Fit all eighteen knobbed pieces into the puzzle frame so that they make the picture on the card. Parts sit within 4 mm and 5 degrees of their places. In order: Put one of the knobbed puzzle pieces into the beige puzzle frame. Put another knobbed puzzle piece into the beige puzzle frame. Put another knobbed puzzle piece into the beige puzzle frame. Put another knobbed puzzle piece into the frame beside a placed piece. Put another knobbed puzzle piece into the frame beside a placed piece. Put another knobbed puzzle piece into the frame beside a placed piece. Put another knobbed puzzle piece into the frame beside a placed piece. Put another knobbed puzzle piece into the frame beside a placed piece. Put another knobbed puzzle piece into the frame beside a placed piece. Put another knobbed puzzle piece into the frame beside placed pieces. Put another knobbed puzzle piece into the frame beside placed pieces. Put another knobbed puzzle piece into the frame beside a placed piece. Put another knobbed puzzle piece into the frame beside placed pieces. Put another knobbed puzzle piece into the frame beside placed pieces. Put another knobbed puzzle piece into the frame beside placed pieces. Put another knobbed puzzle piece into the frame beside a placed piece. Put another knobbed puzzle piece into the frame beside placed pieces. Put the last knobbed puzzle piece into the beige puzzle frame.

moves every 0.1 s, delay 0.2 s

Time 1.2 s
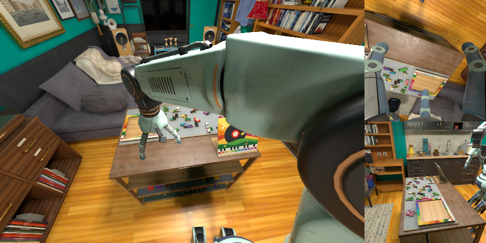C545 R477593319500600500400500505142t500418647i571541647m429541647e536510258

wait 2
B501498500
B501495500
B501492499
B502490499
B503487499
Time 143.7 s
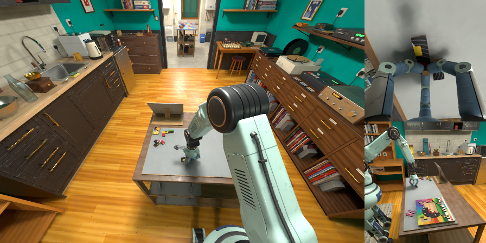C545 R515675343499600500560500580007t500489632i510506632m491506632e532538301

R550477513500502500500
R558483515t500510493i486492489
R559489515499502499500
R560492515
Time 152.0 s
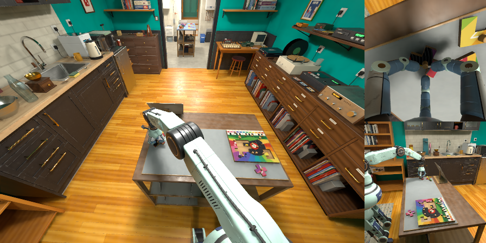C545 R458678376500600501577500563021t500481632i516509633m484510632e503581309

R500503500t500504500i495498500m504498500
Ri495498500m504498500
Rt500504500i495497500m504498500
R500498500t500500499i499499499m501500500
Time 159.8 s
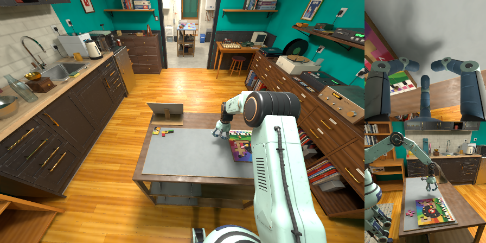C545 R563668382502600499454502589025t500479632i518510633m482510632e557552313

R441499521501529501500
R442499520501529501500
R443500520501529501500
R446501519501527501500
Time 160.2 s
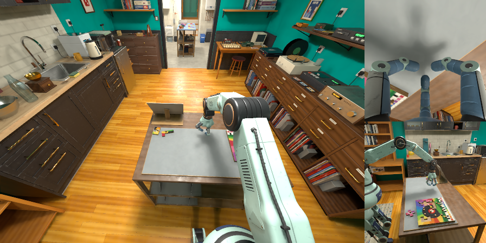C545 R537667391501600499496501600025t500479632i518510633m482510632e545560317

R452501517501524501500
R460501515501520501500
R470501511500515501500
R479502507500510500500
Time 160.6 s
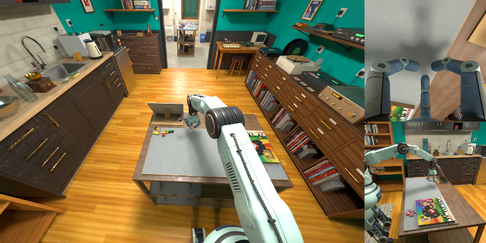C545 R516667399500600500532500595025t500479632i518510633m482510632e534573320

R491501504
hold
hold
R500500500
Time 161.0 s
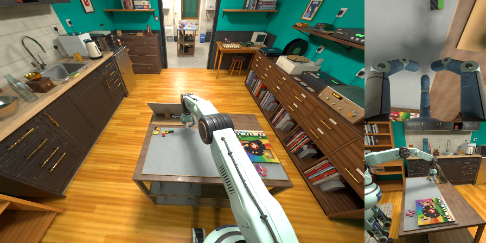C545 R511668401500600499541500591025t500479632i518510633m482510632e531579321

hold
B500504500
B500509500
B500514500
B500519500
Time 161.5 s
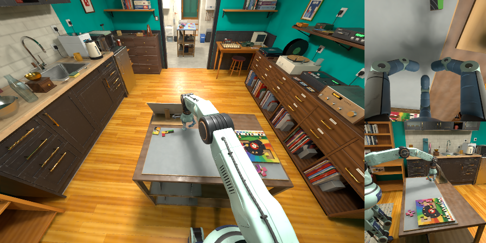C545 R510668401500600500540500591025t500479632i518510633m482510632e530579321

B500523500
B500527499
B500531499
B500533500
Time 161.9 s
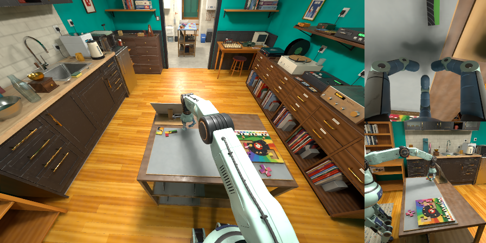C545 R511668401500600500540500591025t500479632i518510633m482510632e529579321

B500535500
B500536499
B501537499
B501536500
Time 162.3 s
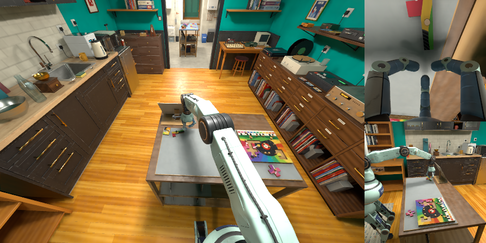C545 R511668401500600500540500591025t500479632i518510633m482510632e529579321

B500535500
B500533500
B500532500
B500528499
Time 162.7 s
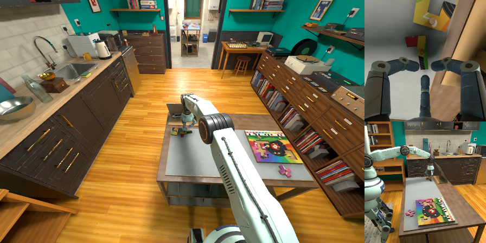C545 R511668401500600500540500591025t500479632i518510633m482510632e530579320

B500525499
B500520500
B500516500
B500511500
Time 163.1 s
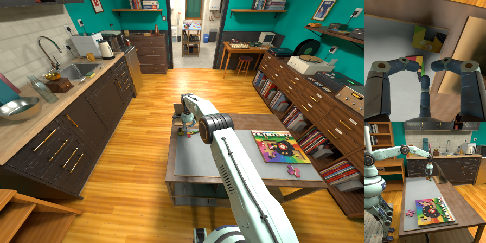C545 R511668401500600500540500591025t500479632i518510633m482510632e531579321

B500506500
hold
hold
hold
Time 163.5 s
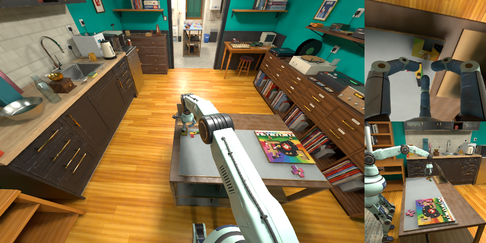C545 R511668401500600500540500591025t500479632i518510633m482510632e532579320

hold
hold
R498508500
R497515500
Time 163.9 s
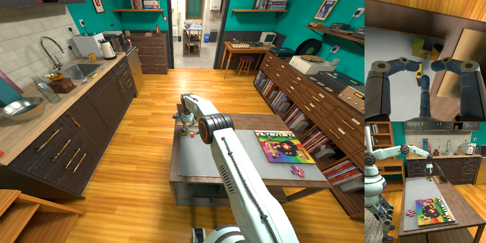C545 R511668401500600500540500591025t500479632i518510633m482510632e531579321

R497518500
R498516500
R499509500
hold
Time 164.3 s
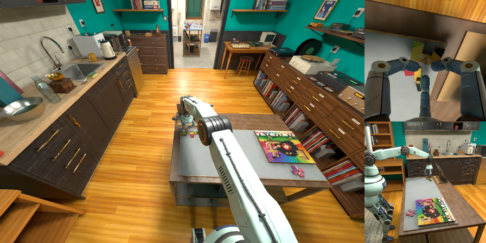C545 R510674401500600500540500591025t500479632i518510633m482510632e530584321

R500500500
hold
hold
R500508500501500500500t500506500i495498500m504498500
R501515500
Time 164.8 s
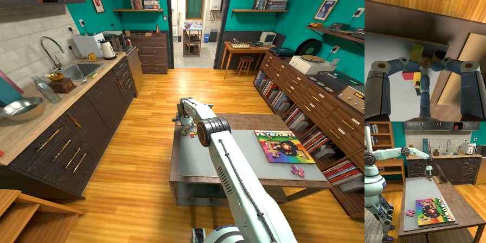C545 R510675401500600500540500591025t500479632i518510633m482510632e530585321

R501515500i495497500m504498500
R500509501t500504500i495497500m504497500
R500505500t500503500i496497500m504498500
Rt500504500i495497500m504497500
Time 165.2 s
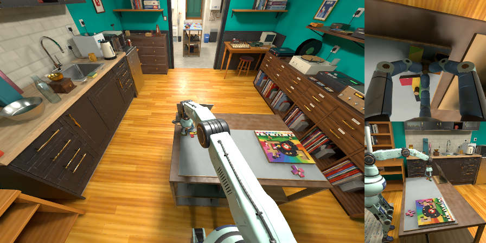C545 R510681401500600500540500591014t500485632i513508633m486508633e530588322

R500500500t500501500i499499500m505498500
R500498500i499499499m501500500
R501488500t500504497i493496495m506497495
R505477499t500509494i487493490m511494490
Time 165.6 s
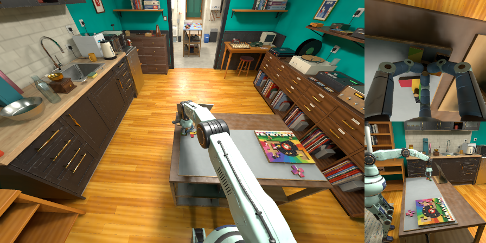C545 R510681401500600501540499591009t500487633i511506634m489506634e530588322

R523474493
R542476487500499500500t500507495i489494492m510494493
R553481483t500507495i489493491m510494492
R558486482499499500500t500509494i487492490m512493491
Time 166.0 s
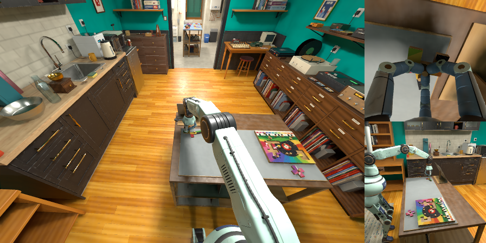C545 R520671398500600501540499592007t500489632i509506632m490506632e536572320

R559490482499499500500t500510493i486491488m513492489
R559492482i485491488m514492489
R560493481500499500500
R560494481
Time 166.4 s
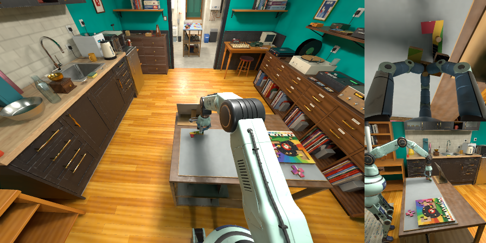C545 R545666390500600501539499592007t500489632i509506632m490506632e549557316

R559495482499499500500t500509494i487492490m512493491
R560496482499499499500t500507495i489493491m511494492
R560496482499499499500m510494492
R561496482i490493492m510494493
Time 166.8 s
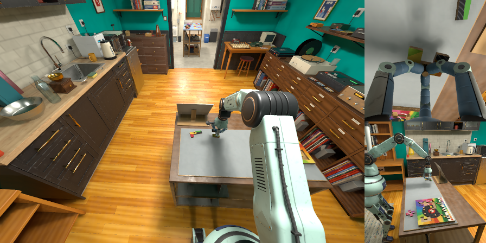C545 R571664382499600501537500593007t500489632i509506632m490506632e562549311

R560497482500499500500t500508494i488493490m511493491
R560498482t500507495i490494492m510494493
R559498482499499499500
R561498482499499499500
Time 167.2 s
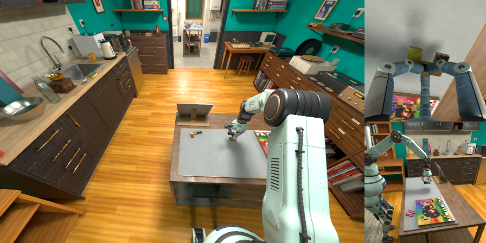C545 R597662373499600501536499593007t500488632i509506632m490506632e576547307

R560498483500499499500i489493491m510494492
R560498483500499499500i490493492m510494493
R560499482500499500500
R560500482500499500500i489493491m510494492
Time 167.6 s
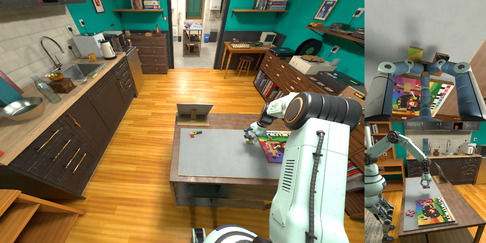C545 R624661365500600500534500594007t500488632i509506632m490506632e589548303

R559500482i490494492m509494493
R560500482500499499500i489493491m510494492
R560500482i490494492m509494493
R558501483500499499500
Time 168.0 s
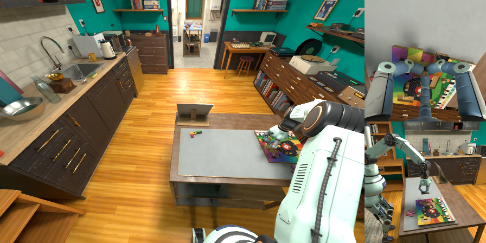C545 R650661357499600500533500594007t500488632i509505632m490505632e602554298

R553501485t500508494i488493490m511494491
R544501487500499499500t500508495i489493491m510494492
R534502490t500507495i490493492m510494493
R525503493
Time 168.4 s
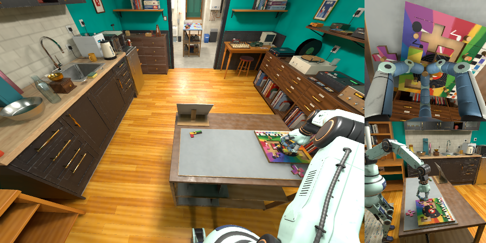C545 R673662350500600500531500595007t500488632i509506632m490505632e614565294

R513502497
R504500499500500500500
hold
hold
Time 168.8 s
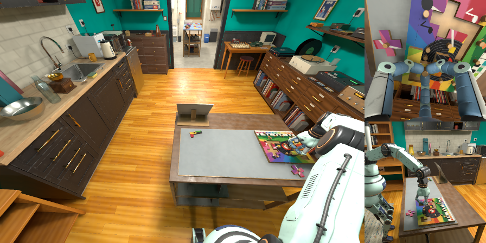C545 R679662347500600500531500595007t500488632i510505632m490505632e618570293

B500499500
B500496500
B500489500
B501481500
B501475501
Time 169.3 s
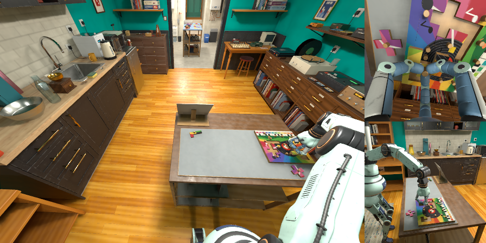C545 R680662347500600500531500595007t500488632i510505632m490505632e619570293

B501471501
B501469500
B501468500
B500470501
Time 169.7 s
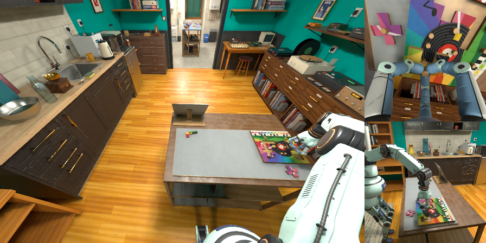C545 R679662347500600500531500595007t500488632i510505632m490505632e620570293

B500475501
B501482500
B501489500
hold
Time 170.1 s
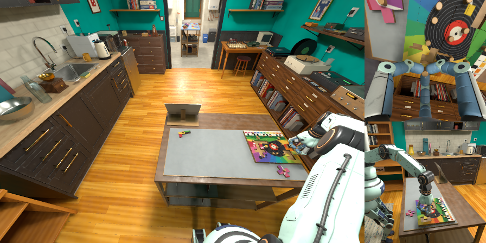C545 R679663348500600500531500595007t500488632i510505632m490505632e618570293

hold
hold
hold
hold
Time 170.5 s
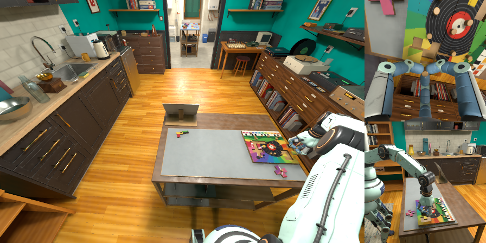C545 R679662347500600500531500595007t500488632i510505632m490505632e618570293

R500508500
R499516499
R499518499
R500515500
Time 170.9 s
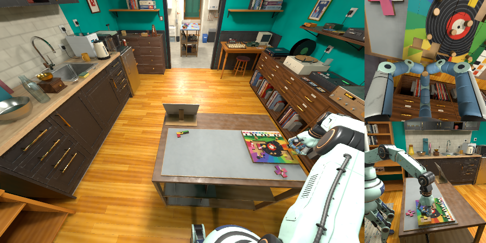C545 R679665347500600500531500595007t500488632i510505632m490505632e618572293

R500510500
hold
hold
hold
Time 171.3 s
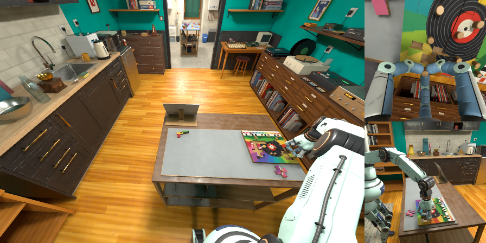C545 R679670347500600500531500595007t500488632i510505632m490505632e619574294

R500501500
R500503500
R500505500
R500505500
R500506499
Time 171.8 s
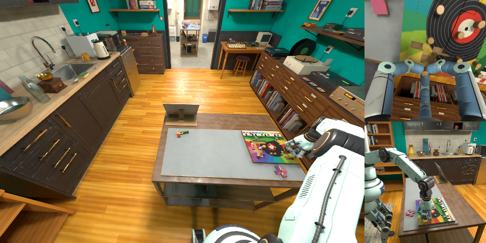C545 R679671347500600500531500595007t500488632i510505632m490505632e619575294

R499506499
R499506499500501500500
R500506500
R500506500
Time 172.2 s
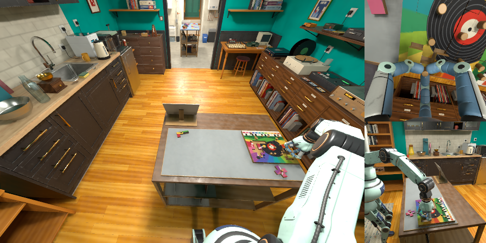C545 R679673347500600500531500595007t500488632i510505632m490505632e619576294

R500506500
R500505500
R500505500
R501505500
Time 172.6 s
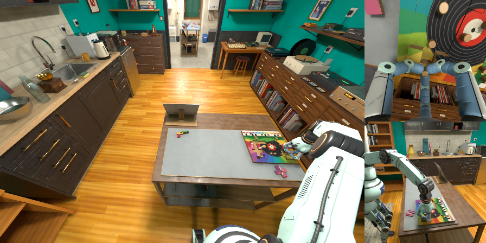C545 R679676347500600500532500595007t500488632i510505632m490505632e619578294

R501505500
R501504500
R500504500
hold
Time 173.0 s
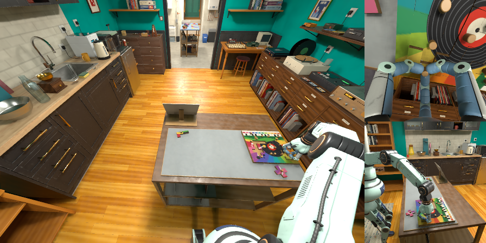C545 R679678347500600500532500595007t500488632i510505632m490505632e620579294

hold
hold
Rt500504497i494496495m506496496
Rt500501499i499499499m501499499
Rt500498500i501501500m499501500
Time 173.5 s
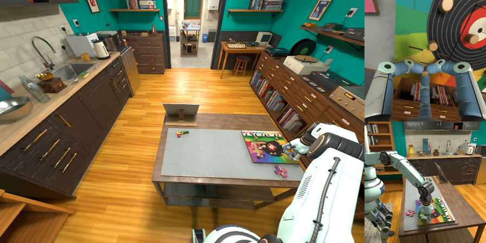C545 R679679347500600500532500595007t500488632i510505632m490505632e620580294

Rt500496500i503502500m497502500
Rt500492501i507504500m493504500
Rt500492500i508505500m492505500
Rt500496500i506503500m495503500
